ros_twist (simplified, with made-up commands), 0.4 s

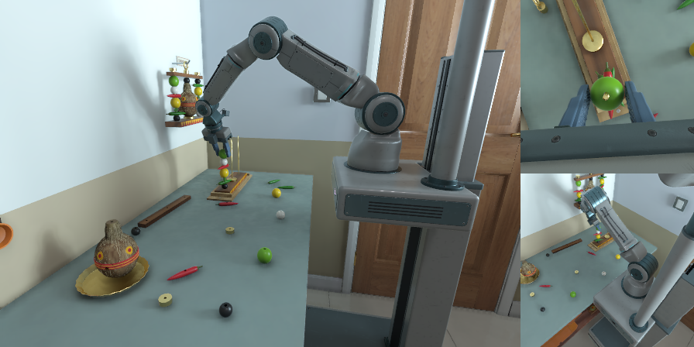R 615 -216 188, -11 -41 -91, -97 25 0, 42. Base. Camera 229 862 434, 20 -94 -28, -98 -21 1

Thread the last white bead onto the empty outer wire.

twist: {linear: {x: 0.002, y: 0.011, z: 0.009}, angular: {x: 0.00, y: 0.00, z: 0.00}}
gripper: {position: 0.054}
cmd_vel: {linear: {x: 0.000, y: 0.000}, angular: {z: 0.000}}
